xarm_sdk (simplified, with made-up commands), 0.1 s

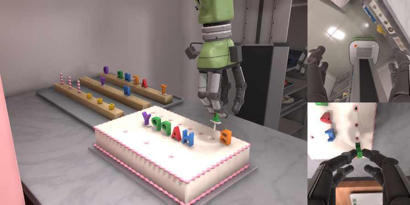R 659 -258 149, 11 12 -99, -69 72 1, 5, tips 18 -9 146, 18 12 148, -18 19 147, -18 -19 147. L 379 87 159, 0 0 -100, 0 -100 0, 126, tips 18 74 147, 18 -74 147, -18 -74 147, -18 74 147. Base. Camera 1308 -376 414, -93 -5 -36, -4 100 -1
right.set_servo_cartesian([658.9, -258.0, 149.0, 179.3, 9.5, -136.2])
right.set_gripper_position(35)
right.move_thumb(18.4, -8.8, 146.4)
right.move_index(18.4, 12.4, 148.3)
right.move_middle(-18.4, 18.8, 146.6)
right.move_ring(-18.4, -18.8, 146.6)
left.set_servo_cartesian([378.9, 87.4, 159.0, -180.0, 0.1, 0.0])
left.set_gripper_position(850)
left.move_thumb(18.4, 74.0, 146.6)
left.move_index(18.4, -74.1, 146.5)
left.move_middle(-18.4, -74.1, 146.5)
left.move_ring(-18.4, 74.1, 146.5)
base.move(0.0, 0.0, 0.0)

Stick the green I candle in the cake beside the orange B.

right.set_servo_cartesian([658.6, -260.4, 146.5, 179.8, 10.0, -136.2])
right.set_gripper_position(0)
right.move_thumb(18.4, -1.7, 143.5)
right.move_index(18.4, 1.6, 144.2)
right.move_middle(-18.4, 18.9, 146.8)
right.move_ring(-18.4, -18.9, 146.8)
left.set_servo_cartesian([378.1, 87.0, 159.3, -180.0, 0.0, 0.0])
